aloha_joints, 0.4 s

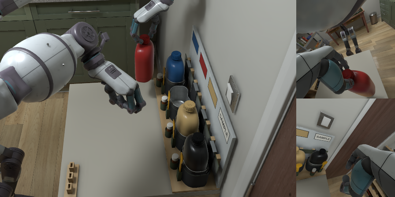R joints 154 39 -112 115 -110 92 -74, 733 -156 365, 12 -9 -99, 82 -55 15, 11, tips 24 36 133, 26 80 136, 9 54 93. L joints 140 36 -113 62 139 -112 -124, 771 290 330, 0 1 -100, 89 45 0, 33, tips 30 -32 153, 34 -87 154, 9 -83 154. Torso joints 416. Base. Camera 816 -847 1102, -2 71 -70, 100 4 1
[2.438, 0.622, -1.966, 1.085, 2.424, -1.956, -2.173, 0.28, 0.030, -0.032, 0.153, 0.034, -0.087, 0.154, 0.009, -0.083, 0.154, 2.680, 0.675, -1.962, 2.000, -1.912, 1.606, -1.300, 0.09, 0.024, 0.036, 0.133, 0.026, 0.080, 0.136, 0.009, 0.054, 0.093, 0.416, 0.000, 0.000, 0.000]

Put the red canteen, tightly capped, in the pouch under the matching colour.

[2.470, 0.631, -1.948, 1.038, 2.515, -1.861, -1.890, 0.15, 0.030, -0.066, 0.140, 0.032, -0.069, 0.149, 0.008, -0.067, 0.148, 2.679, 0.675, -1.963, 2.000, -1.912, 1.606, -1.299, 0.09, 0.024, 0.036, 0.133, 0.026, 0.080, 0.136, 0.009, 0.054, 0.093, 0.416, 0.000, 0.000, 0.000]
